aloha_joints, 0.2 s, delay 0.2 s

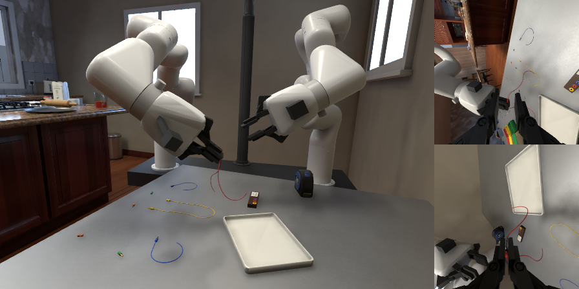R joints 34 37 -25 79 68 83 -17, 608 22 977, -22 76 -61, 6 -61 -79, 4. L joints -40 -18 46 139 88 64 149, 490 98 1013, 27 -83 -48, -9 48 -87, 26. Camera 1123 151 1113, -95 -22 -22, -23 97 2
[-0.699, -0.318, 0.810, 2.421, 1.531, 1.116, 2.609, 0.29, 0.588, 0.641, -0.438, 1.384, 1.186, 1.452, -0.299, 0.05]

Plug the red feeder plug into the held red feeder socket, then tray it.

[-0.707, -0.330, 0.786, 2.430, 1.514, 1.150, 2.605, 0.29, 0.754, 0.803, -0.505, 1.174, 1.039, 1.202, 0.021, 0.00]
